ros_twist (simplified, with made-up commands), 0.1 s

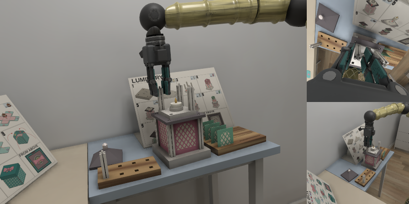R 688 100 231, 0 0 -100, 0 -100 0, 30. Camera 30 365 335, 92 -33 -20, -36 -93 -10

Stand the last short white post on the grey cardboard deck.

twist: {linear: {x: -0.003, y: 0.008, z: 0.155}, angular: {x: 0.00, y: 0.00, z: 0.00}}
gripper: {position: 0.030}
